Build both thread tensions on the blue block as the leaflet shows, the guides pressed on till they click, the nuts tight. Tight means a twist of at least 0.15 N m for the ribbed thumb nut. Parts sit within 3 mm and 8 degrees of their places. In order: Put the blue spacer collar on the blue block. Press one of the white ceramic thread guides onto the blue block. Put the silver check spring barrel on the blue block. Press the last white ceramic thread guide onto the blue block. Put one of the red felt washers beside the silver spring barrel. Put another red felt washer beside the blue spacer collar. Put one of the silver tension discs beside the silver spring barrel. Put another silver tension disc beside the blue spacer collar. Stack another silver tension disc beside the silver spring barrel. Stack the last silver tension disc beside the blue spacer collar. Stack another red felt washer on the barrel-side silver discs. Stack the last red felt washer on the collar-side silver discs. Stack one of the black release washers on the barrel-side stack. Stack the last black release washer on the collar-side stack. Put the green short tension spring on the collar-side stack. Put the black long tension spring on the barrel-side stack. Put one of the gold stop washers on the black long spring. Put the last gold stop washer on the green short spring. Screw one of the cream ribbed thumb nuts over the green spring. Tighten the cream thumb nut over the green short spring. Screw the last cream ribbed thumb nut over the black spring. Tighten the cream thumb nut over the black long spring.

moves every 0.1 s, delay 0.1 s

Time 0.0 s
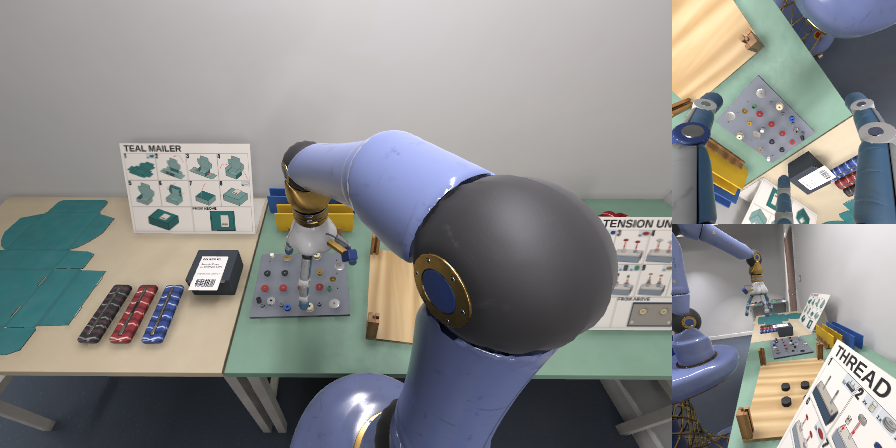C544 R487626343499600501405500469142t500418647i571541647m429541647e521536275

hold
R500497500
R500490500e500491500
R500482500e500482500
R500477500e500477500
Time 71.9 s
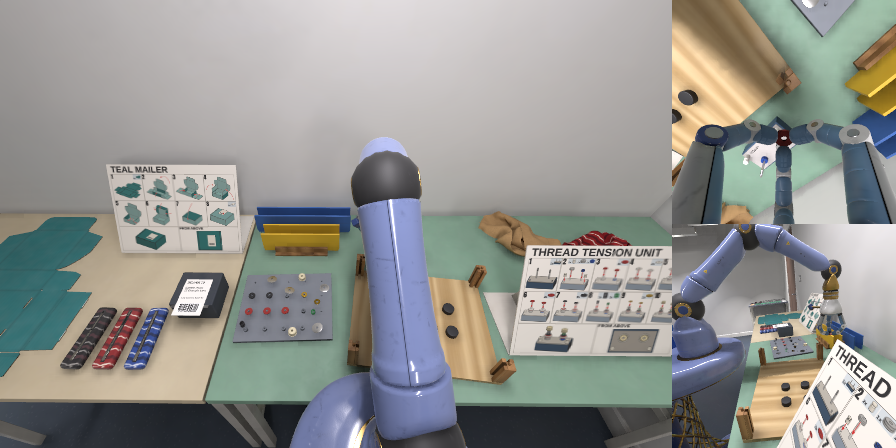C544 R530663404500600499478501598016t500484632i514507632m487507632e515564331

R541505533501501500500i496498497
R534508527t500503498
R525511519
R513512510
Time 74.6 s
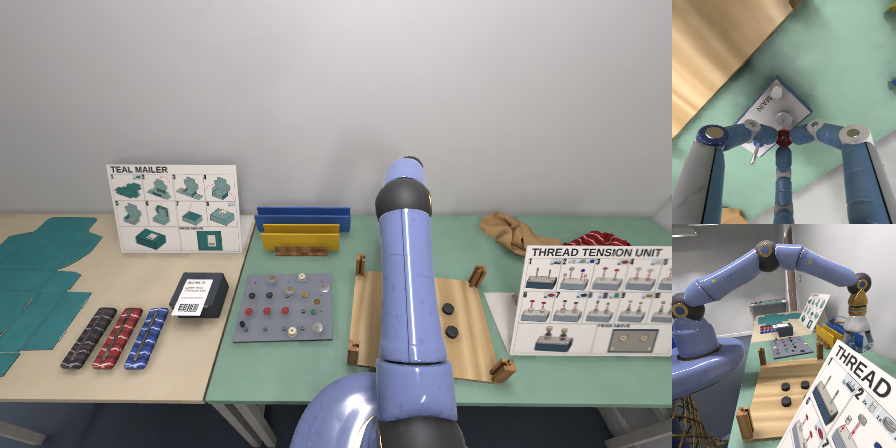C544 R548678418500600500479500598016t500484633i514507632m486507632e527585345

R500518499
R500517500
R500513500t500502498m502499499
R500510500
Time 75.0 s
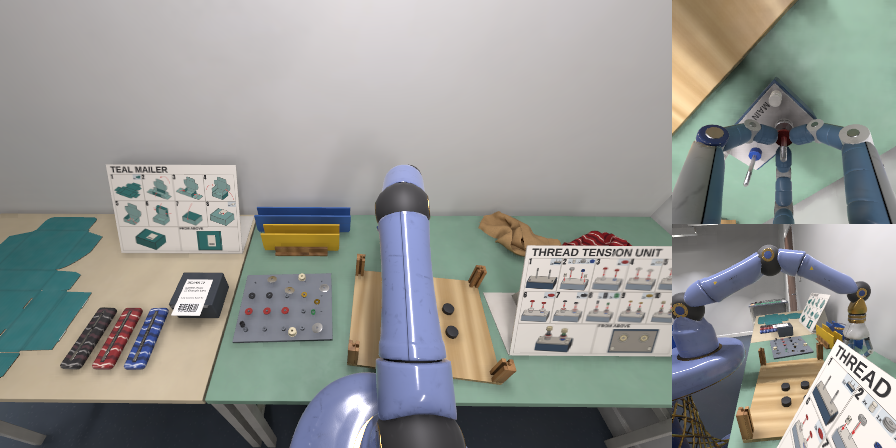C544 R548684418500600500479500598016t500484633i514507632m486507632e527588346

R500507500t500502499i498499499m501499500
Rt500501500i499499500
Rt500499501i501500500m499500500
Rt500498500i501501500m499501499
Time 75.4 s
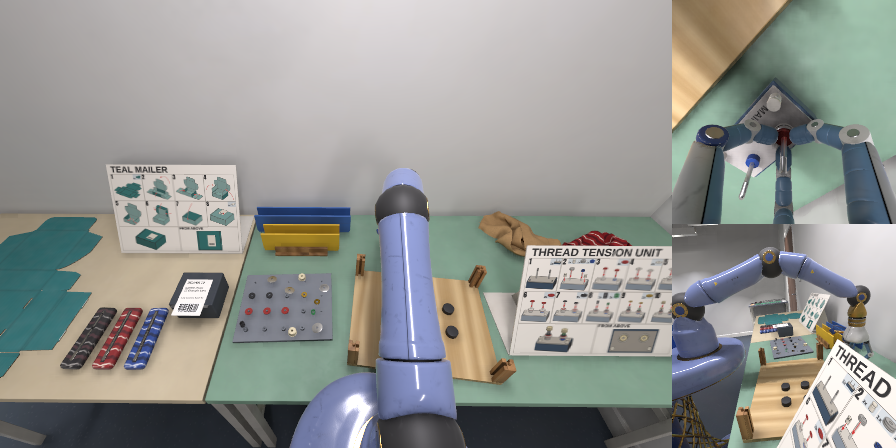C544 R548687418500600500479500598016t500484633i514507632m486507633e528590347

Rt500497500i502501500m498501500
Rt500495500i504503500m496503500
Rm496503500
Rt500498500m497502500
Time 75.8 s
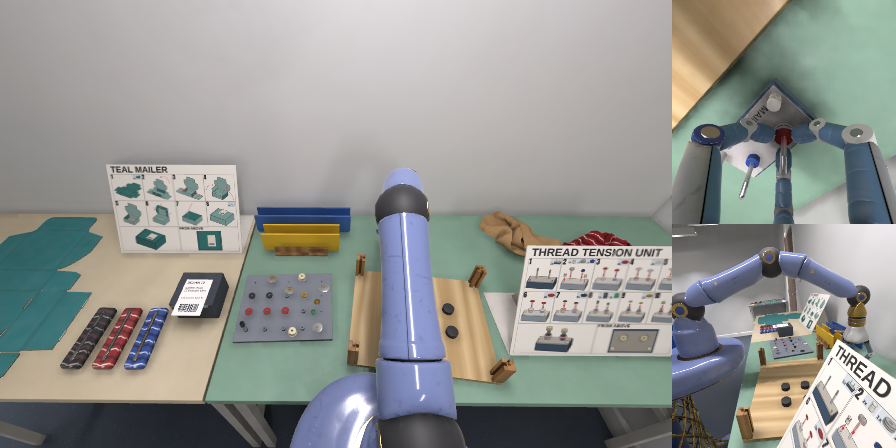C544 R548687418500600500479500598021t500480633i516509632m484508632e528590347

hold
hold
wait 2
R500488499t500499500i501501500m499501500
R498475499
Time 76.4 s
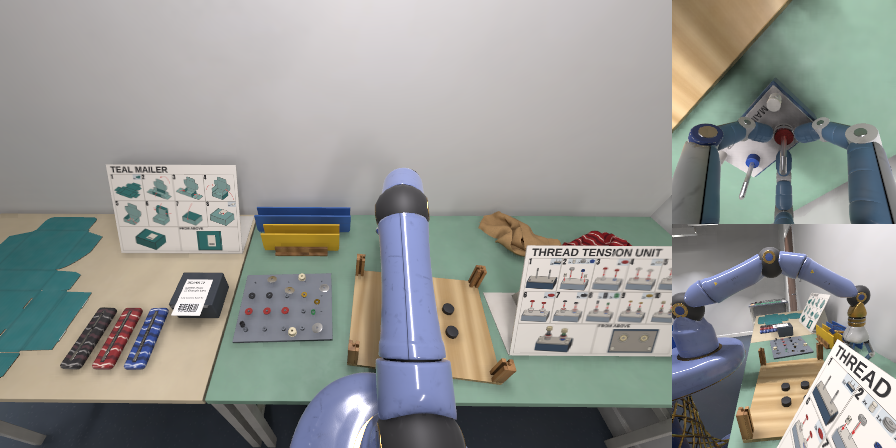C544 R548687418500600500479500598027t500478633i518510632m482510632e527590347

R491464494
R483462488
R472467480
R463477474
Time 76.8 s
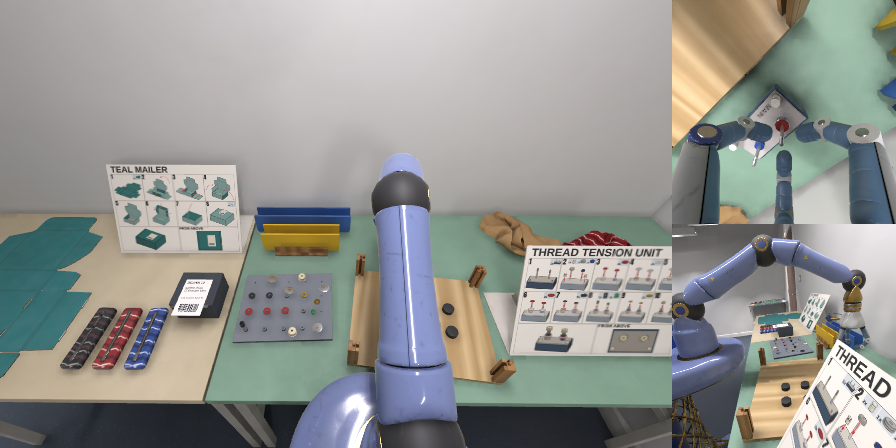C544 R543672414500600501479499598029t500478633i519511632m481511632e525580342

R457486471
R455491470e472475478
R455495470
R455499469
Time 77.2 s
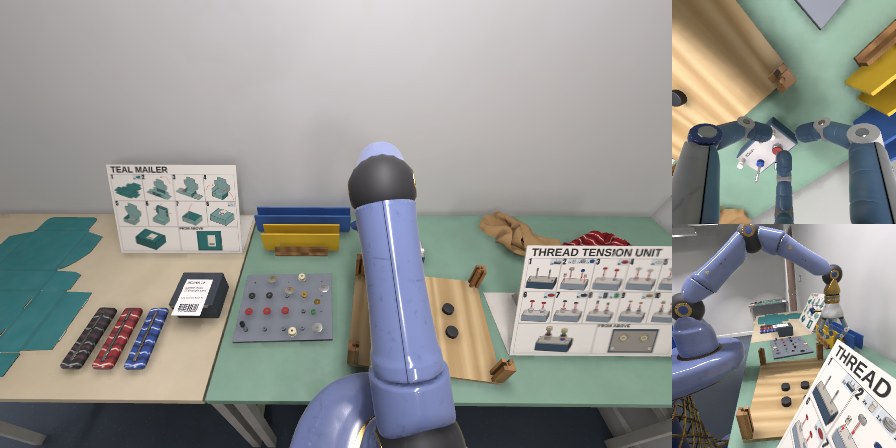C544 R525667402500600501479499598029t500478633i519511632m481511632e514567333

R456502469
R455503470
R455505470
R456507470
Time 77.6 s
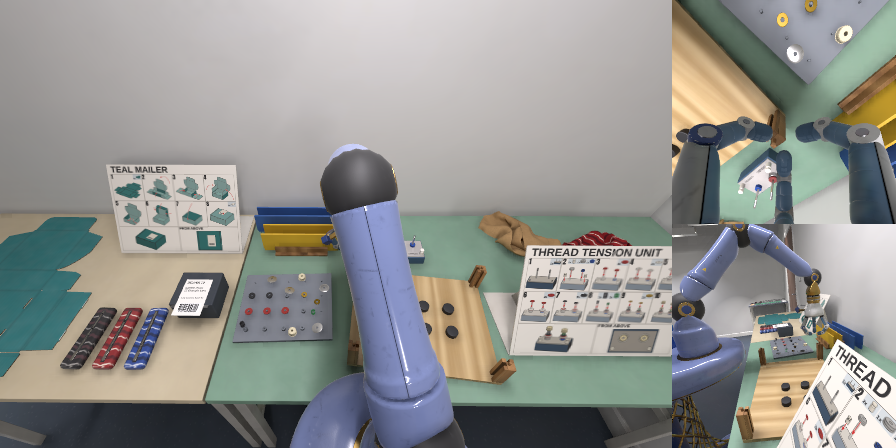C544 R508667391500600501479499598029t500478633i519511632m481511632e505559324

R457509470
R457511470
R457513471
R457514471
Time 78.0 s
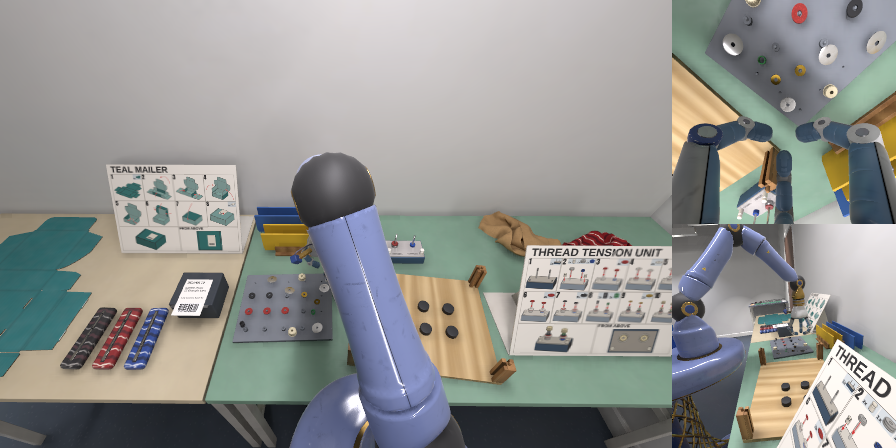C544 R487672377500600500479500598029t500478633i519511632m481511632e497557317

R458517471
R459519472
R462520475500501500500
R468520478
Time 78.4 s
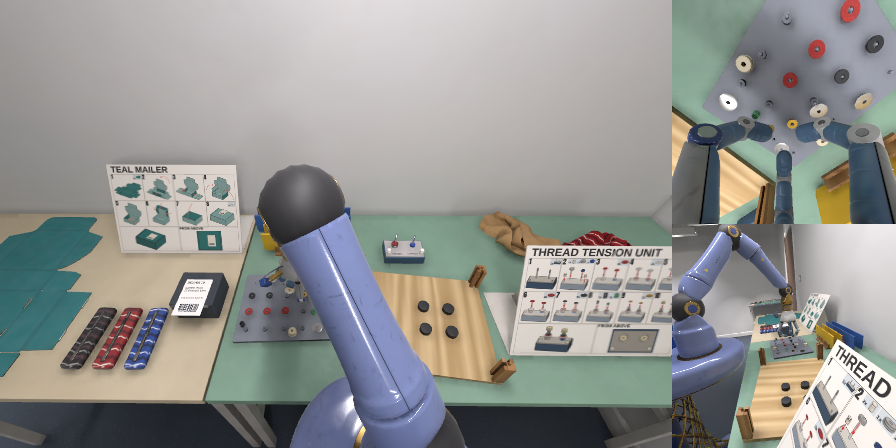C544 R470679365500600500479500598029t500478633i519511632m481511632e488558312

R477518484
R486514490
R494508495
hold
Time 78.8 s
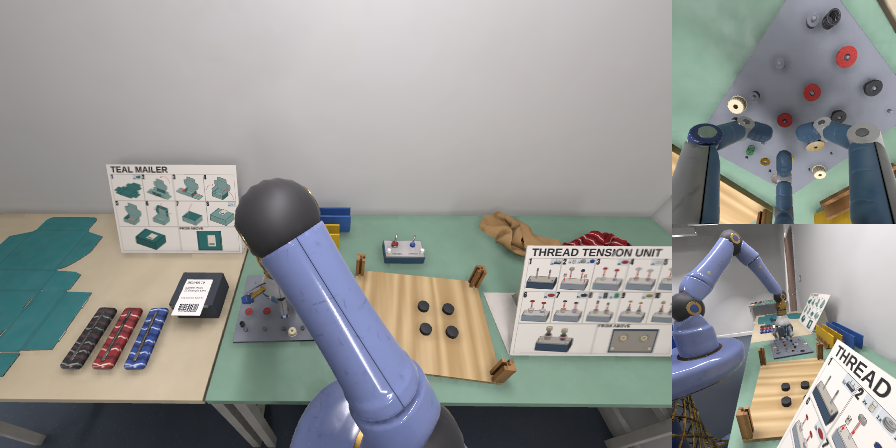C544 R461686360500600500480500598029t500478633i519511632m481511632e481562311

R500500500
hold
R500500500
hold
R500501500
R500509500
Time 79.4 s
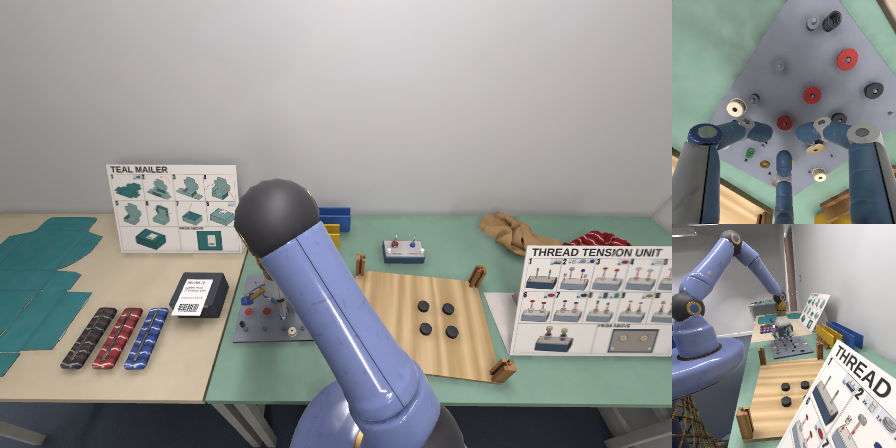C544 R461687359500600500480500598029t500478633i519511632m481511632e481562311

R500516501
R500517501
R500514500
R500510500
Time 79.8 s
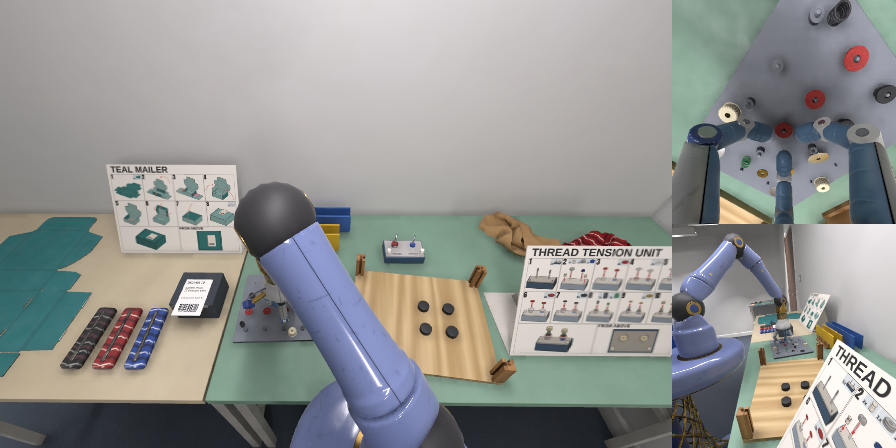C544 R461692359500600500480500598029t500478633i519511632m481511632e480565314

R500507500
hold
hold
Rt500503500i498499500m502499500
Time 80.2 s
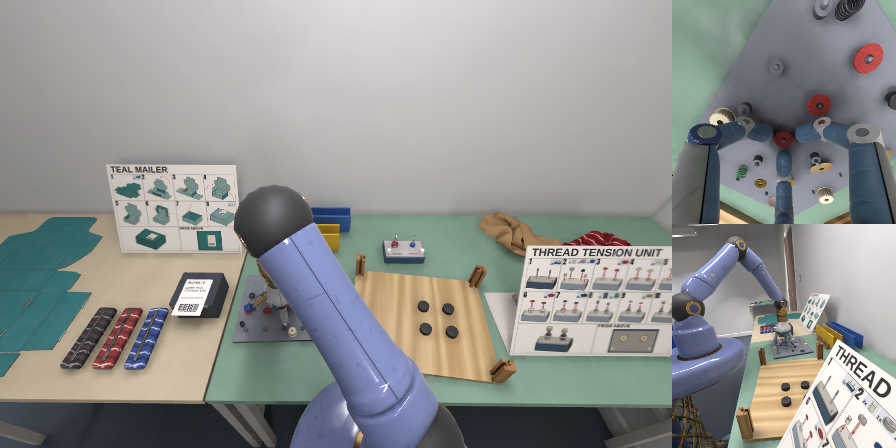C544 R461695359500600500480500598029t500478633i519511632m481511632e479567315

R500500500t500506500i496498500m504497500
Ri496498500
Rt500504500i496497500m504497500
Rt500504500i496497500m504498500
